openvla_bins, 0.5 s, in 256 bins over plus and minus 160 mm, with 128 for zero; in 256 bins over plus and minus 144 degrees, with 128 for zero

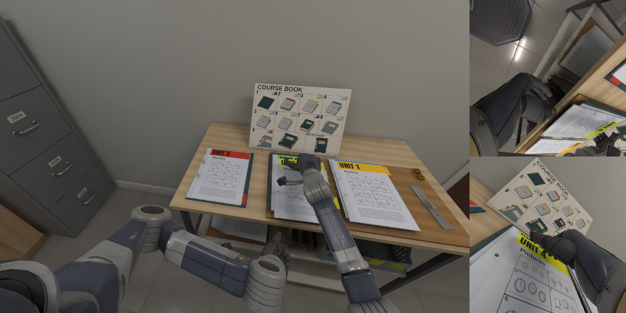R 269 45 780, 13 24 96, 12 -97 23, 0, tips 74 70 89, 21 67 125, 4 67 126, -12 66 122, -27 68 109. L 124 250 560, 48 -36 80, 13 -87 -47, 25, tips 15 -27 125, 21 -67 125, 4 -67 125, -12 -68 122, -28 -71 110. Base. Camera 593, 0 -75 -66

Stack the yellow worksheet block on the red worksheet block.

133 110 149 128 127 128 0 129 129 127 128 128 128 128 128 128 128 128 128 128 128 128 128 128 128 128 128 128 67 128 128 128 128 128 128 128 128 128 128 128 128 128 128 128 128 128 128
